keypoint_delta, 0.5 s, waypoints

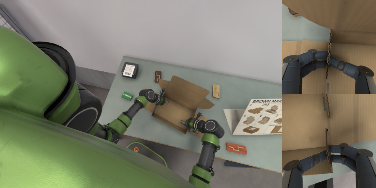R 315 864 206, 8 99 12, 85 0 -52, 0, tips 0 -7 128, 12 7 130, -12 9 129. L 158 890 427, 28 84 46, 85 1 -53, 0, tips 0 5 126, 12 -10 129, -12 -9 130. Base. Camera 926, 0 89 47, 100 0 0

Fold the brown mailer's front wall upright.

R541524571452496424452496424t500517487i500485492m500484491 L499511500500502496500502496t500484488i500517492m500515490 B500500500
